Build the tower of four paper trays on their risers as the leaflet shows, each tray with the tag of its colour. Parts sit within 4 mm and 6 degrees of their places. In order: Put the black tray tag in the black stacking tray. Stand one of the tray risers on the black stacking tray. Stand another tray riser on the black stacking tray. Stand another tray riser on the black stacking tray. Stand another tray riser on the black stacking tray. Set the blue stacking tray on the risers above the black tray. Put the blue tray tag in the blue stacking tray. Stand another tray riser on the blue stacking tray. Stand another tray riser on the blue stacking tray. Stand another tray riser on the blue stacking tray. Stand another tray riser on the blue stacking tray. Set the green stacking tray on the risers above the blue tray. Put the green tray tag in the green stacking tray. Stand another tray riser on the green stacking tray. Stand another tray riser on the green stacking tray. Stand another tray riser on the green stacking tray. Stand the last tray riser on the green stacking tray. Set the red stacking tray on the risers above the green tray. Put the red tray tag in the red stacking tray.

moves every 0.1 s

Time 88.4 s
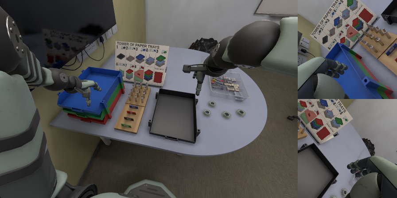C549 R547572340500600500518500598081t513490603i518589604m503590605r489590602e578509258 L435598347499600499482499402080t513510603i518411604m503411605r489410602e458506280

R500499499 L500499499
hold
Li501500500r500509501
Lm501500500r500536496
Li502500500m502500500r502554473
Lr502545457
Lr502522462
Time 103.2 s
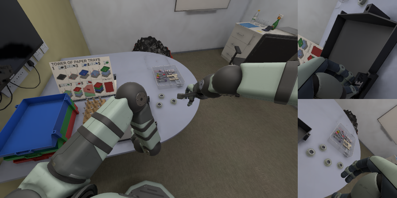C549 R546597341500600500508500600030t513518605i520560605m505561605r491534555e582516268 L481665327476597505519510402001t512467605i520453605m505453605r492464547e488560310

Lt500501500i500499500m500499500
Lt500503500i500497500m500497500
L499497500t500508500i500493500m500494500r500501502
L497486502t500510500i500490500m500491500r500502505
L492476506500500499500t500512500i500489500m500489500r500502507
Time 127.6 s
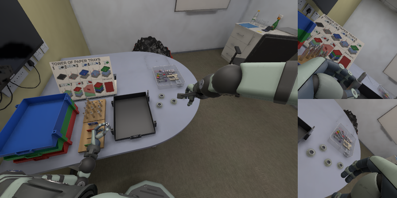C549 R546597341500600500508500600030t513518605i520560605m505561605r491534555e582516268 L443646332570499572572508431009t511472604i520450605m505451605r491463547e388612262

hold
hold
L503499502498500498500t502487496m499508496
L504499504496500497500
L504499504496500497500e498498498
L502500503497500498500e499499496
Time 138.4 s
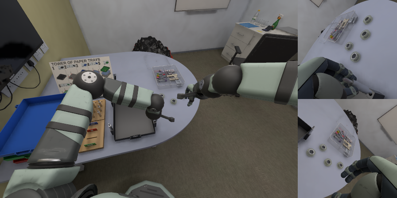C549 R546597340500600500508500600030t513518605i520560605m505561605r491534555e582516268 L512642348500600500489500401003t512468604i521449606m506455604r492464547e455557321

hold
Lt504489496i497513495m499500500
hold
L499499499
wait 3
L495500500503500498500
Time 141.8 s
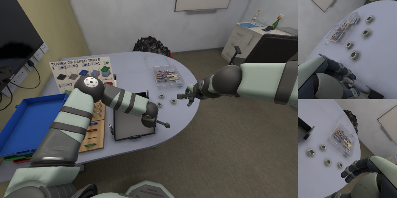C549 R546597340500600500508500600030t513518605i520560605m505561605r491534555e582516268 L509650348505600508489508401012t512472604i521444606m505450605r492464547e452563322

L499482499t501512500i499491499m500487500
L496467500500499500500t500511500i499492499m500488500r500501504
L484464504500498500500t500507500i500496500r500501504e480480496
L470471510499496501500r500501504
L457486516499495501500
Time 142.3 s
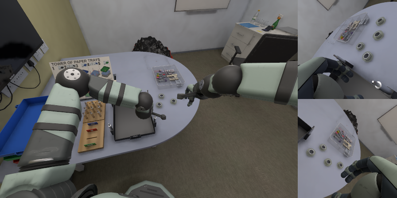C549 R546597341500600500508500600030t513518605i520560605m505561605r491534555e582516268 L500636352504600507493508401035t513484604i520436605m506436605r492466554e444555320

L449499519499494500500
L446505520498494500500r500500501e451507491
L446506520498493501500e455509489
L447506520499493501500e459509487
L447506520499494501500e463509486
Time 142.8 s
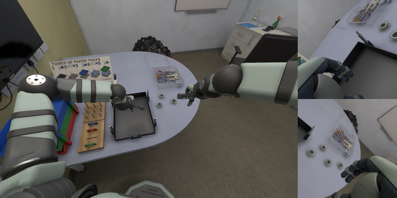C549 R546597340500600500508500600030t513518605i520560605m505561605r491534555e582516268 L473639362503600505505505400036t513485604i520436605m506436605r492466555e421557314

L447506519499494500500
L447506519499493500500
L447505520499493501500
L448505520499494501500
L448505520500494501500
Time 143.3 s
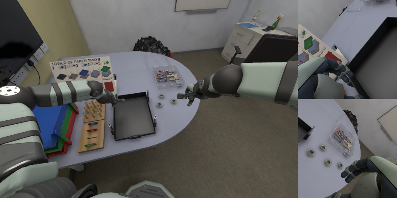C549 R546597341500600500508500600030t513518605i520560605m505561605r491534555e582516268 L447642372502600503515502401036t513485604i520436605m506436605r492466555e406560306

L447505520499493501500e486510491
L448505519499493501500
L449506518499493500500
L456504517500495500500
L463503514500496501500
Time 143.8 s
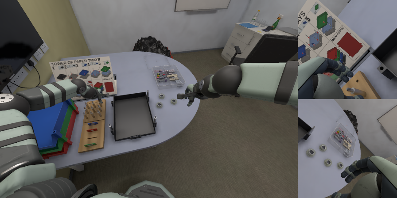C549 R546597341500600500508500600030t513518605i520560605m505561605r491534555e582516268 L420646382501600501527501404036t513485604i520436605m506436605r492466555e400564302

L474502509500497501500
L484501505500497500500
L493499502
L498499500
L501499499500500501500
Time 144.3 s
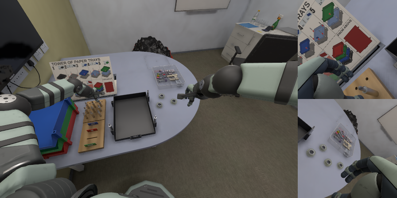C549 R546597340500600500508500600030t513518605i520560605m505561605r491534555e582516268 L412646385501600501531500405036t513485604i520436605m506436605r492466555e400565302

hold
hold
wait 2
L501498498
L502498498
hold
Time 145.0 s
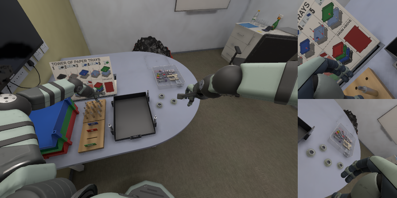C549 R546597340500600500508500600030t513518605i520560605m505561605r491534555e582516268 L412646385500600500531501405036t513485604i520436605m506436605r492466555e400565302

hold
hold
L500508499t500497500i500503500m500503500
L499517500t500495500i500505500m500504500
L499519500499500499500i500505500m500504500
L500516500t500496500i500505500m500504500
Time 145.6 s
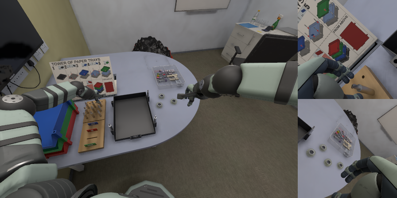C549 R546597341500600500508500600030t513518605i520560605m505561605r491534555e582516268 L412651386500600500531500405029t513482604i520440605m505439605r492466555e402567304

L501514499500500500500t500497500i500505500m500504500
L501511498t500497500i500505500m500504500
L501506498t500496500i500505500m500504500
L500502499t500496500i500505500m500504500
L500501499t500496500i500505500m500504500
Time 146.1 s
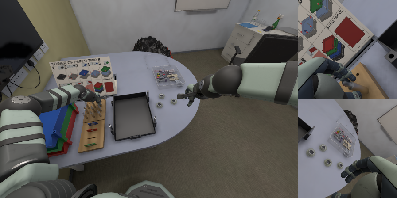C549 R546597340500600500508500600030t513518605i520560605m505561605r491534555e582516268 L412657386500600500531500405017t513476604i520448605m505445605r492466555e403570305

Lt500496500i500505500m500504500
L501500499t500496500m500504500
L501497499t500496500m500504500
L503483499t500496500m500504500
L507469500501502500500t500497499i499503499m500501499e496488496
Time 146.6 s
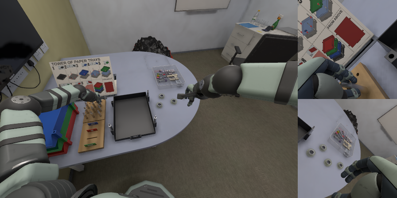C549 R546597340500600500508500600030t513518605i520560605m505561605r491534555e582516268 L412656386500600500531499405008t513472605i520452606m506450605r492466555e403569305

L522465504501507500500t500492497i499505498m500503498r500500498e502487501
L536469508500511500500t501487495i498507497m499505497e511487507
L542475510500512501500t501487495m499506497r500500497e517489512
L538482509500510501500i499506498e517493512
L527492506500507500500t501492498i499504499m500505498r500500498
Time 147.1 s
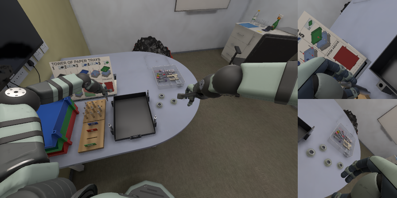C549 R546597341500600500508500600030t513518605i520560605m505561605r491534555e582516268 L426642390500600500516500401005t513470604i520454605m505450605r492466553e407562307

L515500503500504499500t501493498r500500498
L506503500500502500500r500500498
L502500499500501500500r500500498
hold
Lr500500498
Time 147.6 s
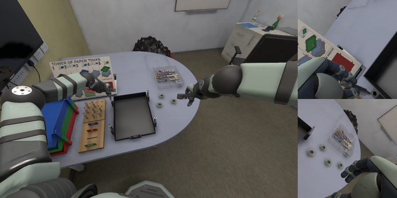C549 R546597340500600500508500600030t513518605i520560605m505561605r491534555e582516268 L432642391500600500510500401006t513471604i520454605m505450605r492466550e409563309

L501500499
L502503498502500499500
L503506496504500499500r500499499
L502506496504500499500
L501505498
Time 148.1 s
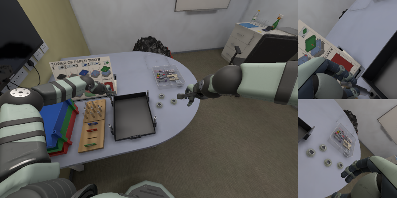C549 R546597340500600500508500600030t513518605i520560605m505561605r491534555e582516268 L433644391502600504510504401006t513471604i520454605m505450605r492465548e407564308

L501505499
L501506499r500499499
L501510499
L501513499
L500510498
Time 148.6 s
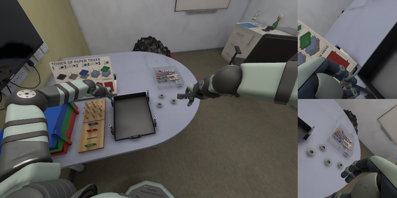C549 R546597340500600500508500600030t513518605i520560605m505561605r491534555e582516268 L433650391502600504510504401006t513471604i520454605m505450605r492464547e408567309

L501504499
hold
hold
L500499498
hold
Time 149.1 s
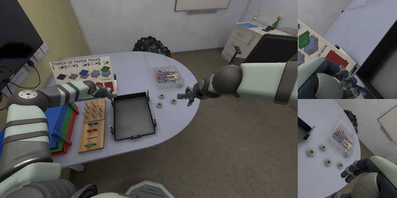C549 R546597340500600500508500600030t513518605i520560605m505561605r491534555e582516268 L433651391502600504510504401006t513471604i520454605m505450605r492464547e408567309

R501500500 Lt500494498i500503499m500503499
R505502505501498498500 Lt500498500i500501500m500501500
R508505511502495495500 L501498499t500501500i500499500m500499500
R511508515502493494500
R512509517502493494500 L501498499t500501500i500499500
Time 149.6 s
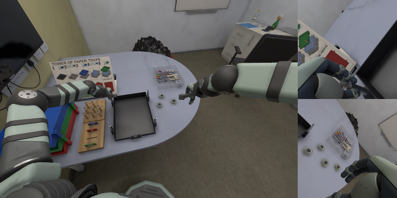C549 R549600346507600502501498600030t513518605i520560605m505561605r491534555e582518270 L433651391502600504510504401009t512472604i520453605m505449605r492464547e408567309

R513508518502492493500 Li500499500m500499500
R514509519502492492500 Lt500503500i500496500m500497500
R514509520503491492500 Lt500507500i500491500m500493500r500501502
R514510520503491493500 L501496499t500509500i500488500m500491500r500502505
R514510520503491493500 L501482499r500502506
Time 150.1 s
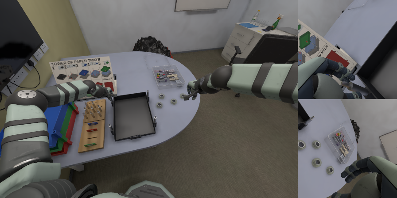C549 R557605357520598509485494599030t513518605i520560605m505561605r491534555e582522276 L433650391502600504510504401025t512480604i520443605m505441605r492466550e408567308

R514510520503492492500 L503469498500501501500
R514510520503492492500 L512466498501505503500r500500504
R514510519503491492500 L523473497502510505500
R514510520503491492500 L533482497502513508500e511492505
R515510521503491493500 L537488497503515509500
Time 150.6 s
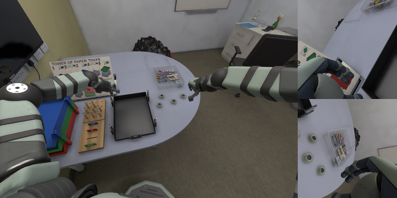C549 R564610369532593518468493595030t513518605i520560605m505561605r491534555e581528282 L443636390494600507494507400030t512482604i520439605m505439605r492466555e409559308

R514510521503491493500 L539490497503517509500
R514510520503492492500 L538489497503517509500
R513509519503492492500 L538490496503516509500
R514509519502491492500 L538490496503516510500
R514510520502491492500 L538490496503516510500
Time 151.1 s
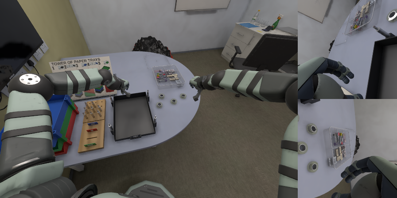C549 R571615381541587527452495588030t513518605i520560605m505561605r491534555e579535288 L462631389480597516463508407030t512482604i520439605m505439605r492466555e418554312

R514510520503491493500 L538490496503517509500
R514510519503492493500 L538490496503517509500
R513509518503492493500 L537490496503516509500e524495507
R510508516502493494500 L537490496503516509500e524498507
R509506513502494494500 L535491496503516509500e525496506
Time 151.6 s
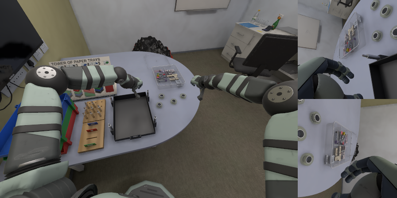C549 R578621392547580537440498580030t513518605i520560605m505561605r491534555e578545293 L482626388471591529436504423030t512482604i520439605m505439605r492466555e430550316

R507505510502495495500 L531492497503514508500
R506504508502496497500 L526493497502511506500
R505503506501497498500 L518495497502508504500
R504501504501498498500 L512497498501506503500
hold
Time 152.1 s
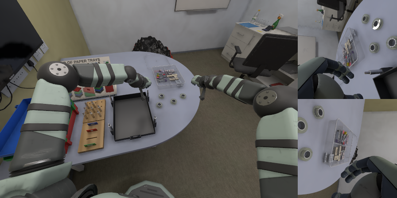C549 R580623396549577541435500576030t513518605i520560605m505561605r491534555e577550295 L492624388469588536424500435030t512482604i520439605m505439605r492466555e438548317

R500500500 L501499499
hold
hold
R500498498
hold
hold
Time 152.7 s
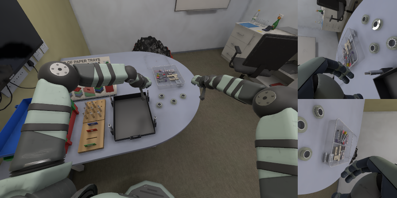C549 R581623396549577542435500576030t513518605i520560605m505561605r491534555e577551295 L492624388469588536424500435030t512482604i520439605m505439605r492466555e439548317

L499499499
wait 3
B500500502
B501501508
B501502518
L498500499 B502503527
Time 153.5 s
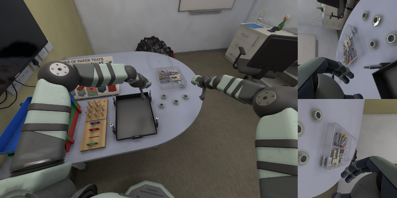C549 R580623396549577542435500576030t513518605i520560605m505561605r491534555e577551295 L492624388468588536424500435030t512482604i520439605m505439605r492466555e439548317

B503505536
B504506545
B504507553
B505507560
R499499498 B505508566
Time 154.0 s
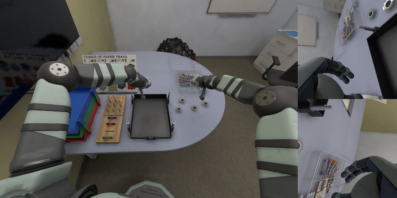C549 R581623396549577542435500576030t513518605i520560605m505561605r491534555e577551295 L492624388469588536424500435030t512482604i520439605m505439605r492466555e438548317

B505509571
B505510576
B506510579
B506510582
B506510583
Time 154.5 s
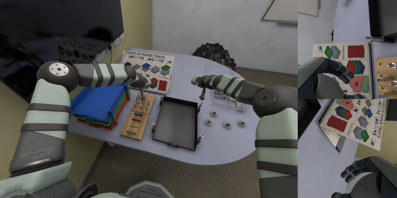C549 R581623396549577542435500576030t513518605i520560605m505561605r491534555e580551292 L492624388469588536424500435030t512482604i520439605m505439605r492466555e442548318

B506510583
B506510582
B506510581
B506510577
B506509573
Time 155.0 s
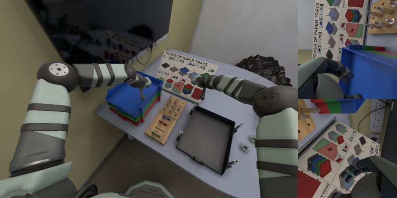C549 R581623396549577542435500576030t513518605i520560605m505561605r491534555e577550295 L492624388469588536424500435030t512482604i520439605m505439605r492466555e439548316

B505508568
B504508562
B504507555
B504506547
R501499498500499500500 B503505539
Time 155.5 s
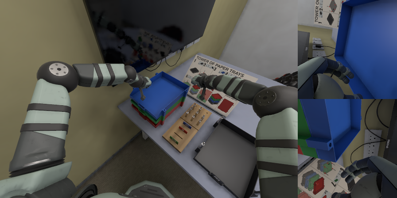C549 R581623396549577542435500576030t513518605i520560605m505561605r491534555e579550294 L492624388469588536424500435030t512482604i520439605m505439605r492466555e441548317

B502504531
R501499498 B502502522
B501501512
hold
hold
